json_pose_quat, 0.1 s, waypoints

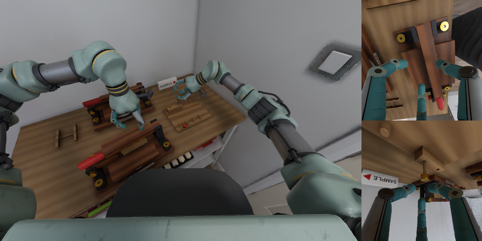R 677 4 117, 21 70 -68, -72 58 37, 32, tips 0 -24 147, 20 12 146, -21 12 146. L 413 183 174, -3 -2 -100, -62 -78 4, 68, tips 0 42 146, 36 -21 146, -36 -21 147. Base. Camera 104 0 555, 64 -1 -77, -1 -100 0
{"right": {"position": [0.677, 0.004, 0.117], "rotation": [0.245, -0.331, 0.856, 0.314], "gripper": 0.032, "thumb": [0.000, -0.024, 0.147], "index": [0.020, 0.012, 0.146], "middle": [-0.021, 0.012, 0.146]}, "left": {"position": [0.413, 0.183, 0.174], "rotation": [0.014, 0.943, -0.331, -0.013], "gripper": 0.068, "thumb": [0.000, 0.042, 0.146], "index": [0.036, -0.021, 0.146], "middle": [-0.036, -0.021, 0.147]}, "base": [0.000, 0.000, 0.000]}

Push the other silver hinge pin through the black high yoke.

{"right": {"position": [0.671, 0.006, 0.110], "rotation": [0.240, -0.347, 0.847, 0.323], "gripper": 0.031, "thumb": [0.000, -0.024, 0.146]}, "left": {"rotation": [0.009, 0.945, -0.328, -0.010], "gripper": 0.067, "index": [0.035, -0.021, 0.147]}}
